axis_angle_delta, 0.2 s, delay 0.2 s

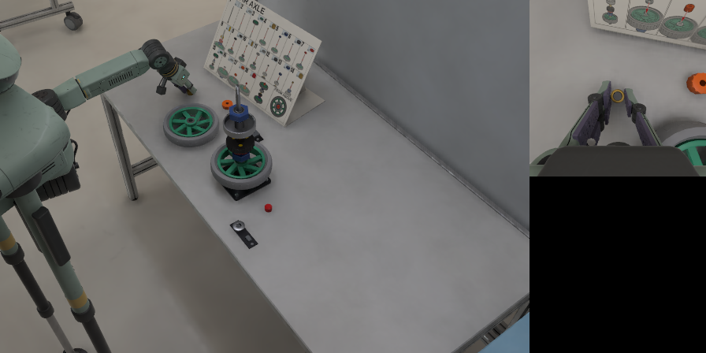R 883 193 29, 50 1 -87, 2 -100 0, 21. Base. Camera -209 -959 1334, 53 40 -75, 60 -80 0

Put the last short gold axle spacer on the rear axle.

position: -1.3 -2.6 4.5; rotation: 0.01 -0.19 -0.98 1.0; gripper: 1.3
base: 0.0 0.0 0.0
